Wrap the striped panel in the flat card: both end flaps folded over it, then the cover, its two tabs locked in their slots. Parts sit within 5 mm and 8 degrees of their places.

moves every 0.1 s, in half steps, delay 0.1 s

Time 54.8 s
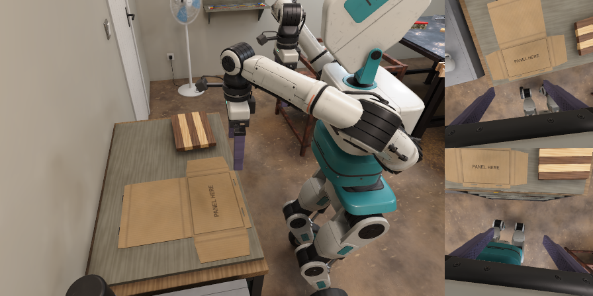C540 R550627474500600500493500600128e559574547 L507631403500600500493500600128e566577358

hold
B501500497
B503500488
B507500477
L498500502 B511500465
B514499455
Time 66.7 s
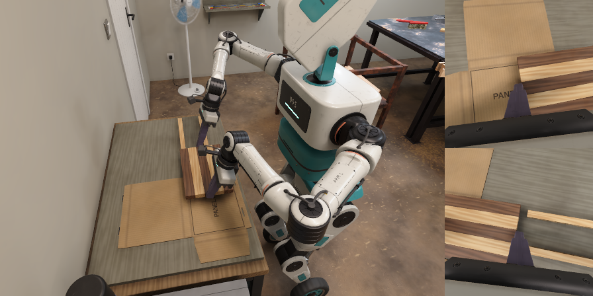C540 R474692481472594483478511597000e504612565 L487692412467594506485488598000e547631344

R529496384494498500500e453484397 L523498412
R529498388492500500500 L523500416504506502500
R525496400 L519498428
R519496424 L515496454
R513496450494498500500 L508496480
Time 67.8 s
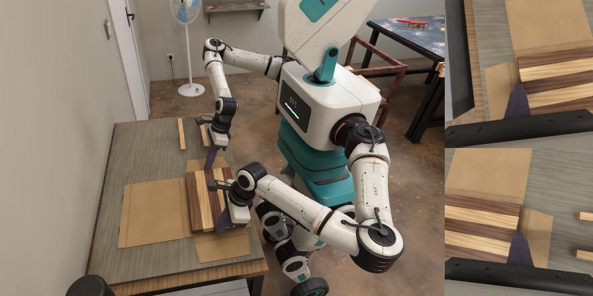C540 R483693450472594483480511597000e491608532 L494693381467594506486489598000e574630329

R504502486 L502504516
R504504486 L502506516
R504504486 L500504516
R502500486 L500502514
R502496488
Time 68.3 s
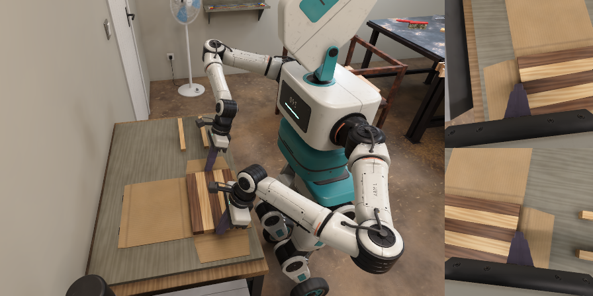C540 R483695450472595483480511597000e490610532 L495695381467594506486489598000e574631329

R500494490 L500498510
R500492496 L502496504
R500490504 L502494496504502500500
R498486520 L504490482
R496486538500500498500 L508486464502500498500
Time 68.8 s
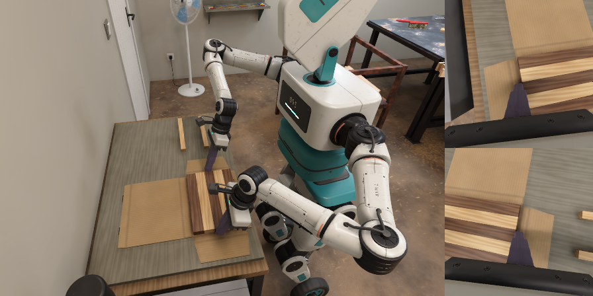C540 R483694451472594481479513597000e491610534 L495694380467594508487487598000e576631328

R497490552504500492500 L515490450498500492500
R499496560508500488500 L521496444496502484500
R505504564514498480500 L527504442494502476500
R511512564518498476500e510498526 L531510442492500472500
R511514560518500476500e506500516 L531514446490500472500
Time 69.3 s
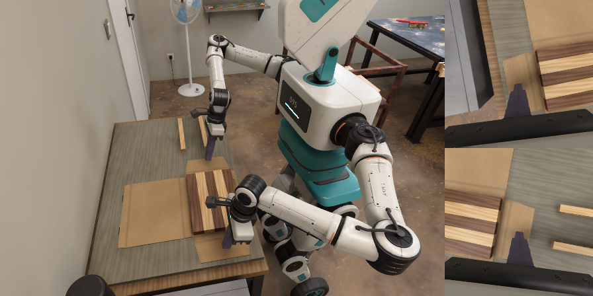C540 R484693466483598488479508597000e494609546 L501693366481598506487492599000e580629327

R511512554516500476500e504504514 L529514452492502474500
R509510540512500482500e502504508 L520508466494502480500
R506506524508500490500 L512506480496500486500
R504502510 L506502490
R502500502500500498500
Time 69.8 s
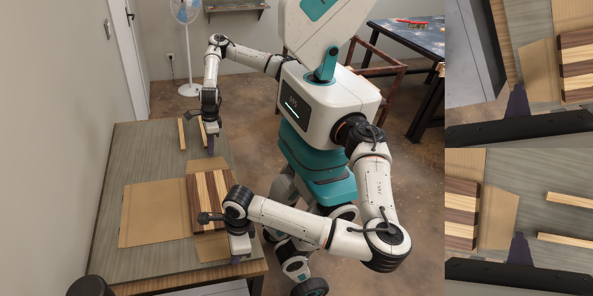C540 R486695477499600499480500598000e495610550 L506696357500600501487499599000e577629328

R500500500
L500500500
hold
R500504500 L500504500
R500510498 L500510502
R500514496 L502512506
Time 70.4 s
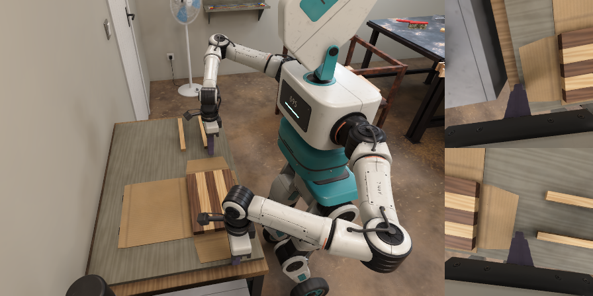C540 R486696477500600499480501598000e495610550 L507696356500600501487499599000e577629328

R500514494 L502512508
R502510490 L500508510
R502504490 L498504510
R502502490500500500500 L498502510
R502500492 L498500508500500500500
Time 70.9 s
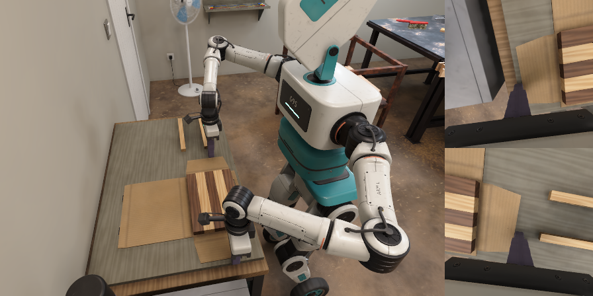C540 R486698475499600500480500598000e494611548 L507698358499600500486500599000e576629328

R500496494498500504500 L498496508500500504500
R500488492496500510500 L498488508500502512500
R502476490494500520500 L498476508498502522500
R502466488492498528500 L498468512498502528500
R502462484490498530500 L498464516502502530500
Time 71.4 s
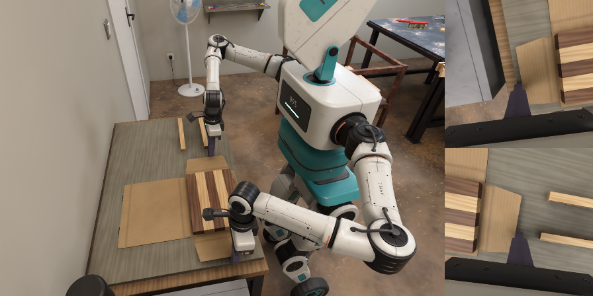C540 R486696475491600500480499598000e495609548 L507696359491600497486501599000e580629327

R502460478486498528500 L496462522506502530500
R504458472480494518500e516482520 L496460528514506524500
R504458466474492508500 L494458534522508516500
R506462462472490502500 L493460540526510510500
R507464456470490498500 L491464544528510506500
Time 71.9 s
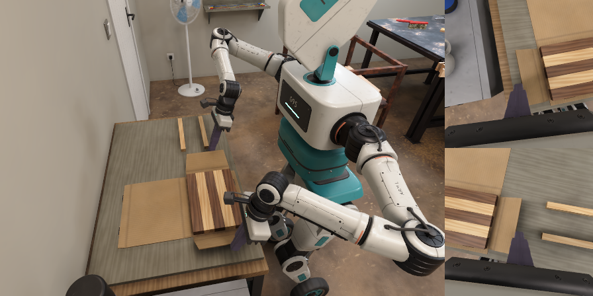C540 R487685470472595486478508597000e498604553 L506685363468595504489492599000e593627325

R509468450474494496500 L491472548524506502500
R511474448480498496500 L489476552516500500500
R511484446484498496500 L489484556
R511490444486496496500 L489492556502498500500e462494502
R509498444484496496500 L491498556500498500500e456494505
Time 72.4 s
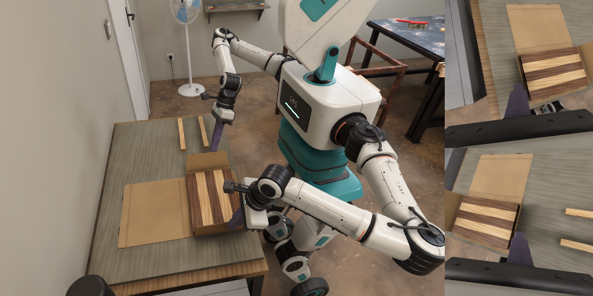C540 R489678458475590465474528592000e499606555 L503678375466592521492476597000e591626326

R507506444482496498500 L491504554498498500500e454496507
R507516450482494498500 L491514550496498500500
R507524454482492496500e490524490 L491522548494498498500
R505532458482494496500 L493532542492498498500
R504540464482494498500 L496540536492498498500
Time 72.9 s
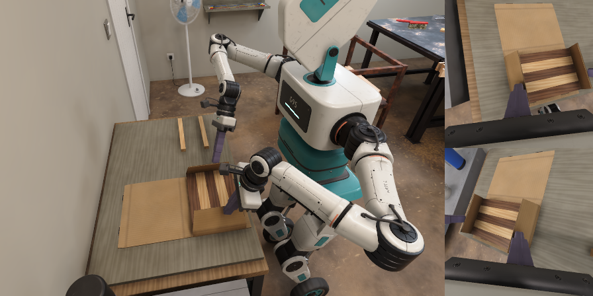C540 R492680444480585451471543585000e496610551 L501680390466593516490479597000e578626328

R504542476486494498500 L498546526494498498500
R502538486490496498500 L498546518494498498500
R502532488494498498500 L498538512
R500524490496500498500 L500528512498500498500
R500514490 L498516512
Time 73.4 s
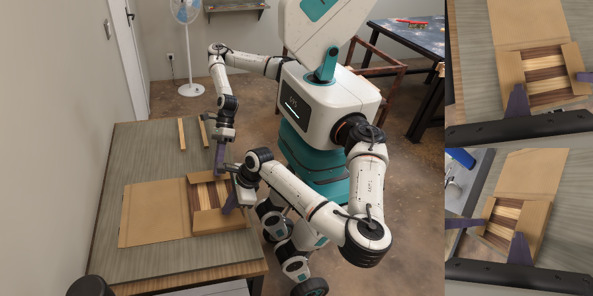C540 R493689437484578440468554578000e494620551 L500690396467594509487486598000e568629331

R500508492
L500512510
hold
hold
L502508510502502500525
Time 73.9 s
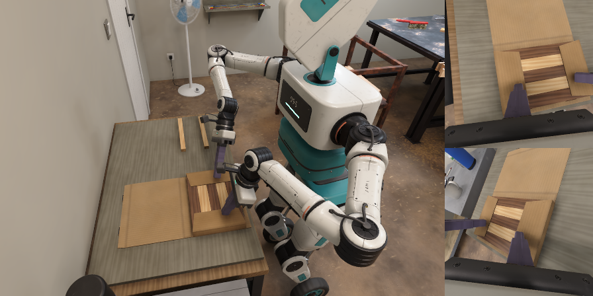C540 R493690436484578439469555578000e494621550 L500691397467594508487488598000e567629331

R500506496 L502504512500500502540
L506500516498500504540
R500506498 L510496520498500506540
L512494518498498508540
L514494520498498510540
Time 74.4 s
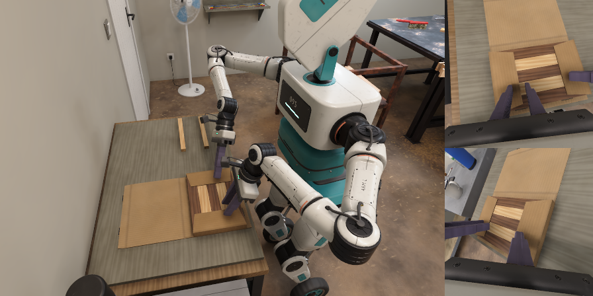C540 R493690436484577439469555577000e494621550 L501690401462592505487490599043e564629332

L514498526498500510540
L512498528498500510540
L510498530498498508528
L510500530498498508500
L506502532500500506500
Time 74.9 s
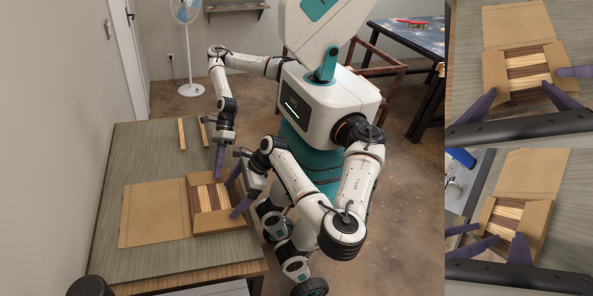C540 R493690436484577439469555577000e494622550 L504689408453588502488492599119e559630335

L502502532500500504500
L500502532498500504500
L500506530498498504500
L498512522496496502500
R498504502502500500500 L496518514494496500500
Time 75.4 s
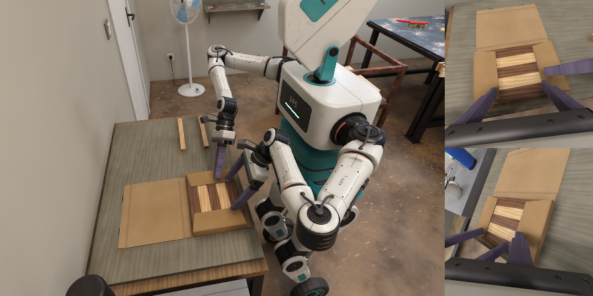C540 R493690436484577439469555577000e494622550 L504690417449586499487494599119e549632342

R490496508504500500500 L496522508494496498500
R478488516508502498500 L496526508496496498505
R450480527516504496500 L498526508
R428476531524506494500 L500526504
R410486529528508492500
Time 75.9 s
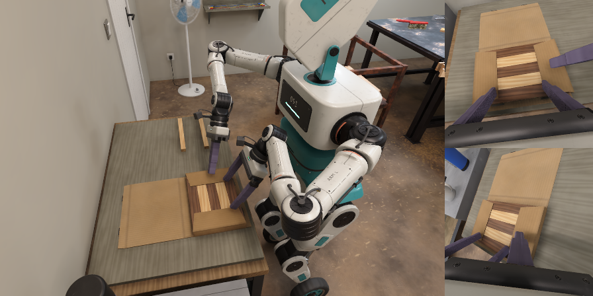C540 R485687440484583446471548583000e494617550 L503691418448585490483501599120e541633349

R398496525532506490500 L500526502504500494508
R394504521534506490500 L500528500502500494500
R394508517532506490500
R394514511530504492500e481498410
R398518505530502492500
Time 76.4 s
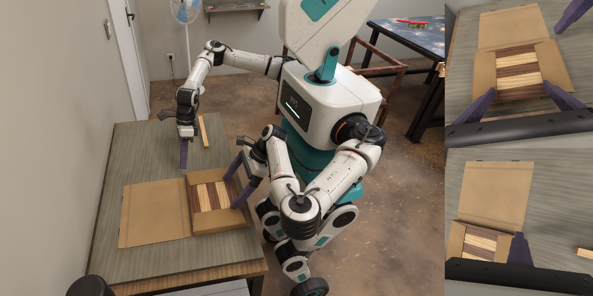C540 R458687446490596473479524595000e491612536 L503691418448585490483501599125e541633349

R410522501528500494500
R424524497524500496500
R434526497520500498500
R450524497516500500500
R466520498512500500500
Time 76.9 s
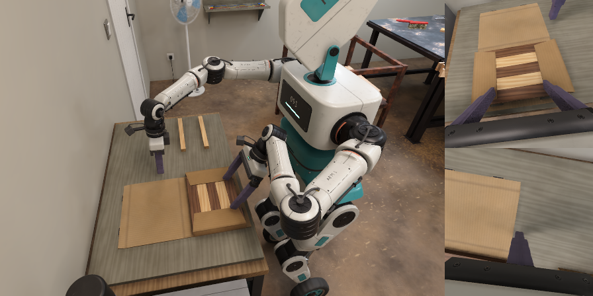C540 R438692445497600495479504598000e489617507 L503691418448585490483501599125e541633349

R480512500
hold
hold
hold
hold
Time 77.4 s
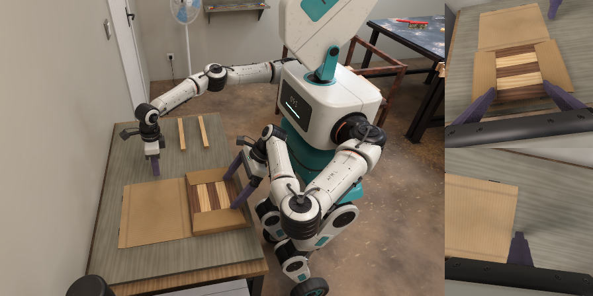C540 R435694445496600499479500598000e491620498 L503691418448585490483501599125e541633349

hold
R494504498
hold
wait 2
R496508498
R496514496
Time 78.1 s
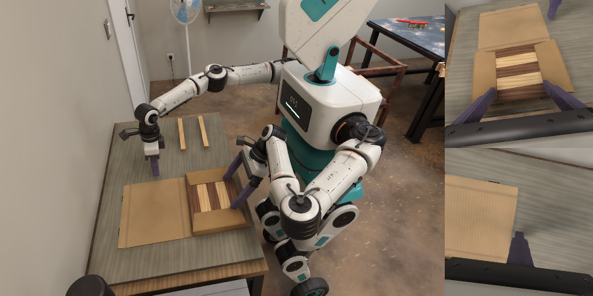C540 R435694445496600499479500598000e491621497 L503691418448585490483501599126e541633349

R498520494
R498522492500498500500
R498518490
R498512488
R498506486
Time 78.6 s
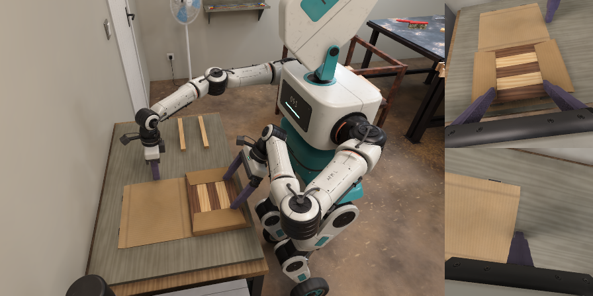C540 R435698443496600499479500598000e492624494 L503691418448585490483501599126e541633349

R500504486
R500504488
R500504488
R498502488498500504500
R498500490498498510500
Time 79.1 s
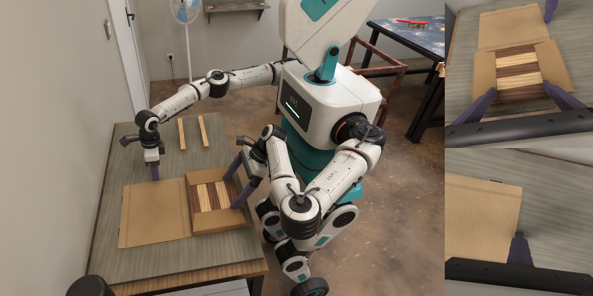C540 R435698442496600500479499598000e493624492 L503691418448585490483501599126e541633349

R500498490496498520500
R500494490492500528500
R500492492492500532500
R500492492492498534500
R500492492490498534500
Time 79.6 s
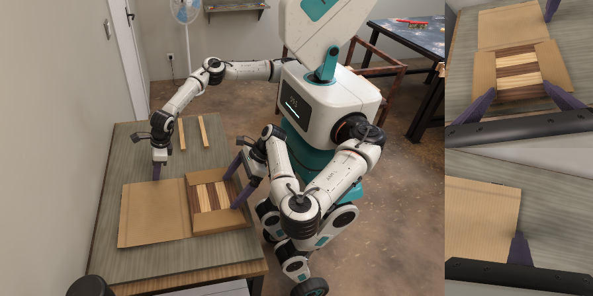C540 R434697442471596496480497598000e489614509 L503691418448585490482501598126e541633349

R502494492488500530500e504462532
R502494492484504522500e504472528
R504496492480506514500
R504498492472504504500
R504498492468502494500
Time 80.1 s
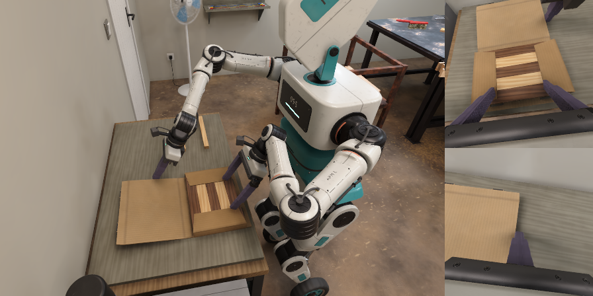C540 R434695441450586487483505598000e490609516 L503691418448585490482501598126e541633350

R504498492466496486500
R506496490466490484500
R506492490468486484500
R508490490470482486500
R508484488474478490500
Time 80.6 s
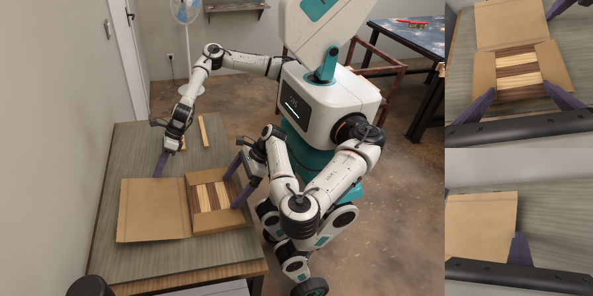C540 R434694441462582458479537591000e490616536 L503691418449585490482501598126e541633350

R512476488478474494500
R518466490484472496500
R526458492488474494500
R538454494494482488500
R548454499500488482500
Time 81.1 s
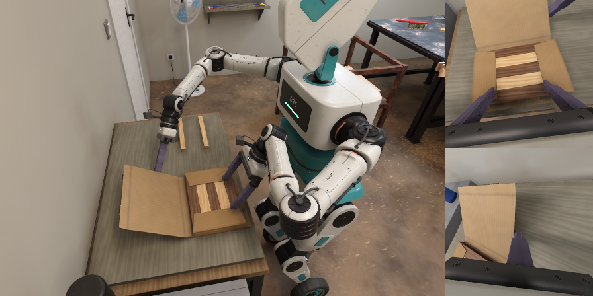C540 R437688441477577440465551579000e492621543 L503691418449585490482501598126e541633350

R560460501502492478500
R568468501502496474500
R574478501504498470500e504478504
R576486499506498468500
R572494491512498474500
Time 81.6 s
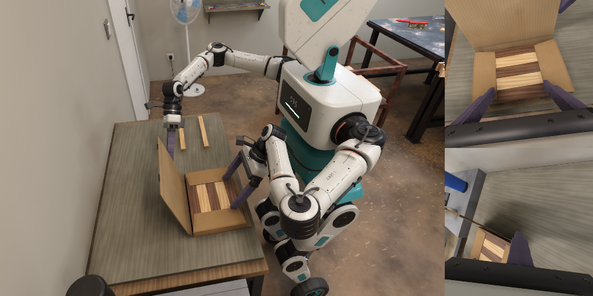C540 R452678443496581442472555579000e493616546 L503691418448585490482501598126e541633349

R564496483518498482500
R550502477524502490500
R536508474526506496500
R524510478522506498500
R514510484514504498500
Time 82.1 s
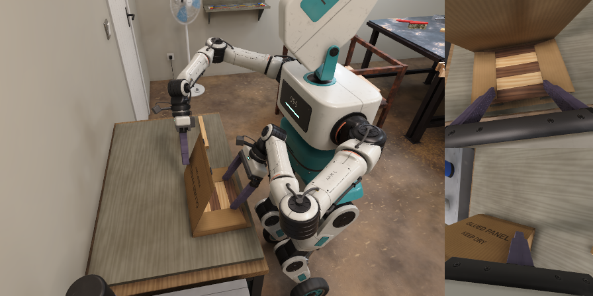C540 R466676439505590456480544588000e492609537 L503691418448585490482501598126e541633350

R508508492508502498500
R506506498
hold
hold
R508508494506500496500
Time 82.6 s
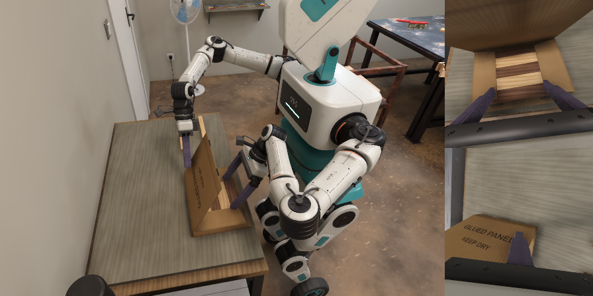C540 R467677437503593462482538591000e491606532 L503691418448585490482501598126e541633350

R510512486512500496500
R514520476520500496500
R518524468528500494500 L502526498
R518526464534498494500 L502522498
R516526466532498494500 L502516498504502490500
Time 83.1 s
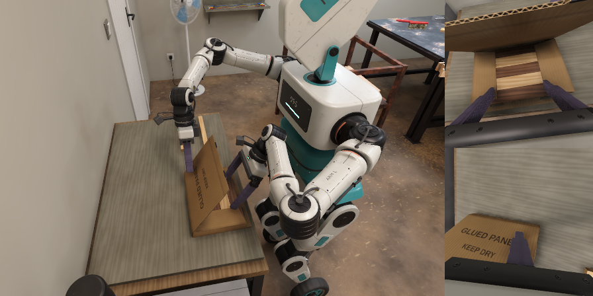C540 R469679432505597475483525595000e491605519 L503691418448585490482501598126e541633350

R514524474528498494500 L504502500504502486500
R510520486522498494500 L508486500504502482500e506478490
R508516490514498494500 L524476504506500478500e502470496
R508514496508500496500 L544474509506500472500e500478500
R506516498 L566484517506500470500e496490504
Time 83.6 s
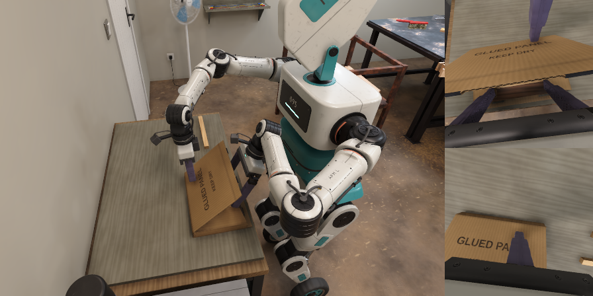C540 R472683427509600499482503598000e494607496 L507688419462592493482500598128e541628349

R508520500 L576494521504500470500
R510524500 L568502527504500472500
R510526500 L550504533504500476500
R508530500 L530506534502500484500
R506532500 L514506534502500490500
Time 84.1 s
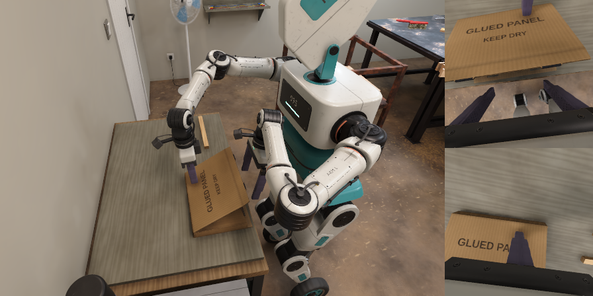C540 R474686427510600500482502598000e493608496 L524686426486599497482500598128e536629354

R502534500 L502508530
R500532500 L496506526
R498526500 L492504518
R498524500 L494504510
L496502504
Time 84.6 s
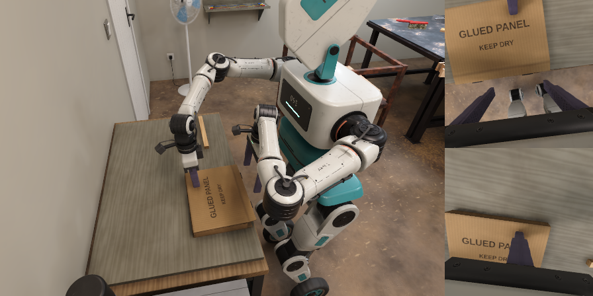C540 R475691427510600500482502598000e493610496 L524687433489599498482500598128e532629360

hold
hold
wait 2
L496502498
L494504498
hold
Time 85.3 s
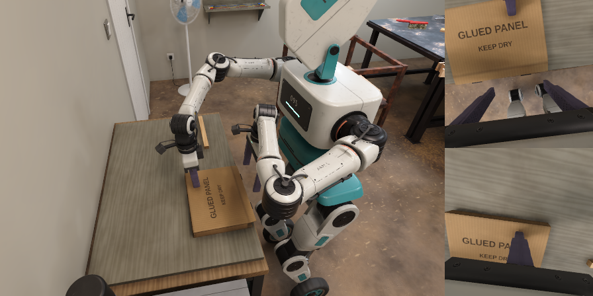C540 R475691427509600500482502598000e493610497 L524687434489599498482500598128e532629360

hold
hold
R496522500 L490500498500500498500
R496526500 L482502496
R496528500 L476506494500498498500
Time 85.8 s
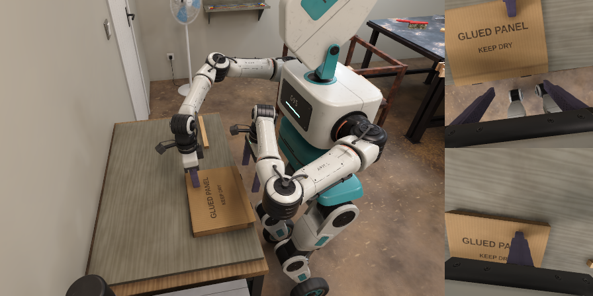C540 R475691427509600500482502598000e493610497 L522688433489599498482500598128e532630360

R496532500 L474512494
R494532500 L480520496
R492532500 L486526498
R490534500 L488528498
R490534500 L486528496
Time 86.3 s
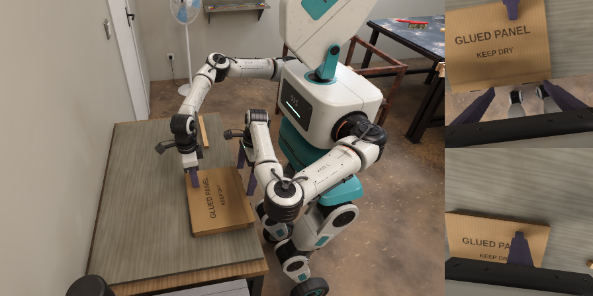C540 R474691427509600499482502598000e493610496 L518692433490599498481500598127e533632359

L482530496
L474532494
L472534494
L474534494
L482530496
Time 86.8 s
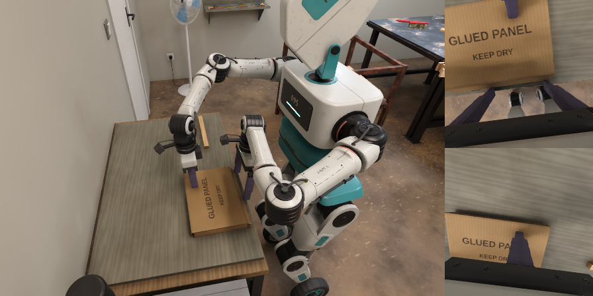C540 R473691427508600499482502598000e493610496 L515697432491600498481500598128e533634359

R502532502 L484520496
R504532502 L482518496
R508532502 L480512496500500500500
R514532504 L472506494
R518532504 L464502492
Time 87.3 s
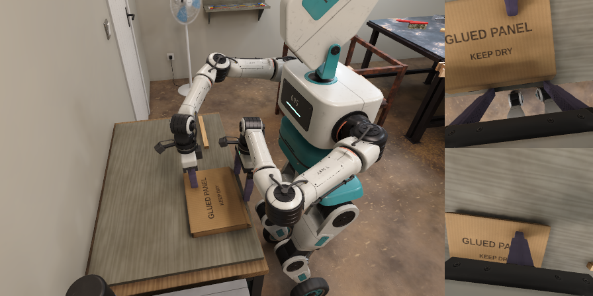C540 R473691427507600499482503598000e493610497 L515698432493600499481500598127e533635359

R520532504 L454500491
R524532504 L448500489
L448500489
L454500491
hold
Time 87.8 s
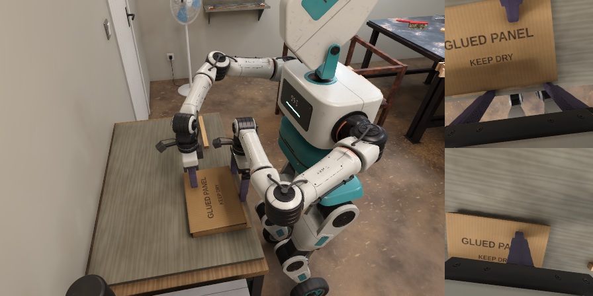C540 R473691427505600498483503598000e493609497 L511697431495600499481500598127e533635359

R522534504
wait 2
L468500494498498510484
R520534504 L472500494498498510467
R516534504 L476498496
R514534502 L482496496498498510460
R512534502 L486496498498498508460
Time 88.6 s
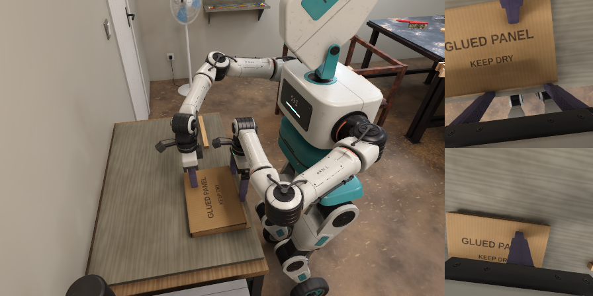C540 R473691427506600498483503599000e493609497 L511697431493600499482500598110e533634359

R510534502 L490496496498498506460
L494496496500498506469
L496498498500498504460
L498500498500498502461
L498500500500498502471
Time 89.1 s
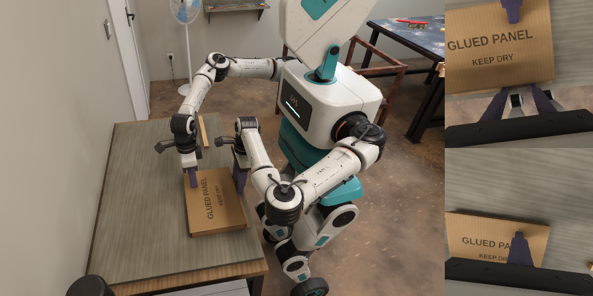C540 R473691427507600499483502598000e493610497 L512697431492600498481500598046e533634359

L500500500
L502500500500500502526
L506496498
L508492492500500500540
L506480484500500498540
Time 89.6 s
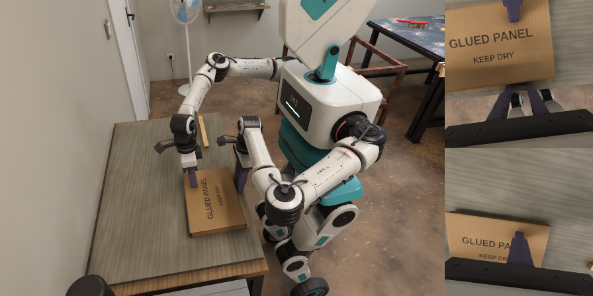C540 R473691427507600499483502598000e493610497 L513696431490599498481500598050e534634359

L504470474500500498540
L498468466500500500540
R510532502 L489472460500500500528
R510530502 L478486462
R510526502 L476504470
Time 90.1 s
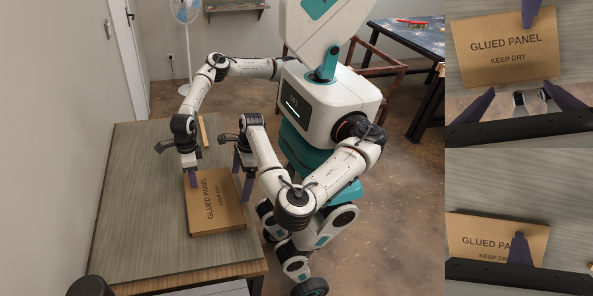C540 R473691427507600499483502598000e493610497 L513688423490599498481500598128e538630352

R510520502 L482518482
R510516502 L492526490
R510512502 L498522496
R510510502 L498514500
L498516500
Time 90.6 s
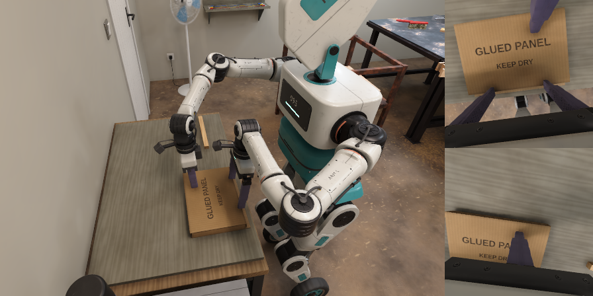C540 R473691427508600499482502598000e493610497 L510691419490599498481500598127e541631350

hold
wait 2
R506504502 L500508500
R506496502502500496539 L500498500
R504478506e504486502 L504482500
R502460510500500498540e504476510 L508464502
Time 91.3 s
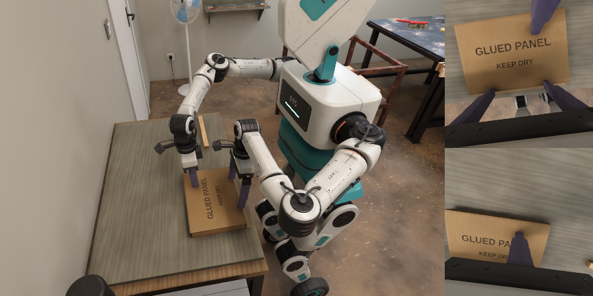C540 R474690427510600500482501598000e493610496 L510691419491600498481500598128e540631350

R502452520498500498540e502468524 L516454504
R500448528500500500540e502466530 L520452506
R500448532500500500540 L524456504
R502448534500500500540 L526456504
R502452534500500500540 L524460504e500468502
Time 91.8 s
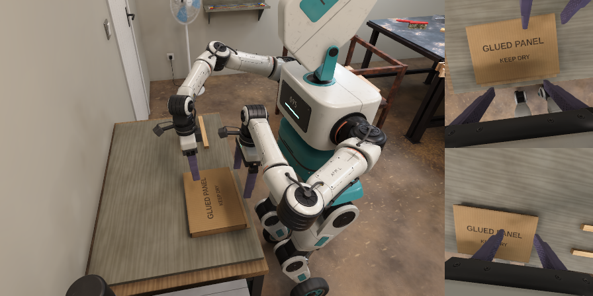C540 R474676434510600500482502598088e493602503 L515678420490599498481500598128e540625350

R502458530500500498530 L522464504e502460502
R500470522 L516474502e504462502
R500482512 L508484502e504472500
R500492506 L504494500
hold
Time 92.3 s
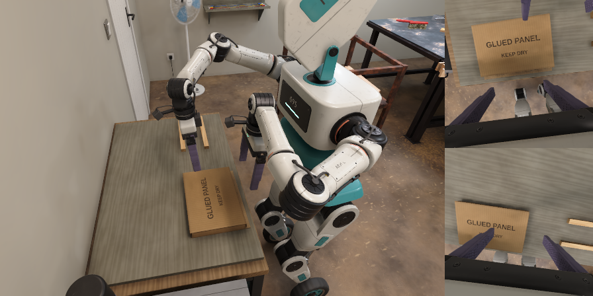C540 R474667440510599499482502598128e494596510 L519671421490599498481500598128e541616350

hold
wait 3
R502500500 L502500502
hold
R502500500
hold
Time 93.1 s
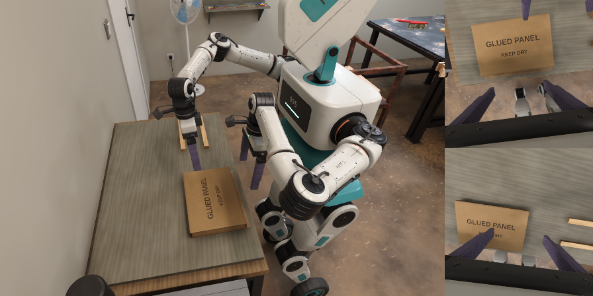C540 R474667440510599500482502598128e494596510 L520671421490600498481500598128e541616350

R500500500
hold
hold
hold
hold
